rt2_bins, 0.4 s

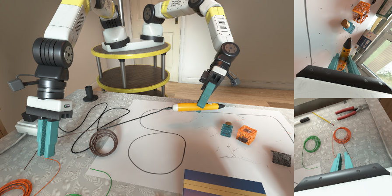R 760 -593 47, 30 -33 -90, -74 -67 0, 13. L 829 -114 69, 33 -80 -51, 55 -27 79, 31. Camera 1189 -504 368, -79 41 -46, 48 88 -4

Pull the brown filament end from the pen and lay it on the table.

0 125 142 129 128 128 128 225 128 128 128 128 128 128 255
